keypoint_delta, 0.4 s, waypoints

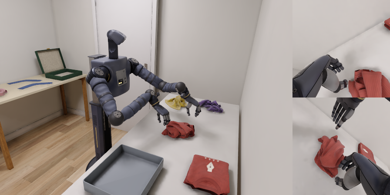R 133 651 1197, 0 100 0, 89 0 -46, 30, tips 15 24 124, 21 69 125, 4 70 125, -12 70 122, -27 72 109. L 345 600 1222, -1 100 0, -98 -1 18, 32, tips 15 -23 124, 21 -70 126, 4 -70 125, -12 -71 122, -28 -73 109. Base. Camera 742, 1 36 93, 100 -2 0

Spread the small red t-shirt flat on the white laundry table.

R503518502505501498497501502i500499500m500500500r500500500l500500500 L501525474505501496496500502t500501500i500500500m500501500l500500500 B500500500
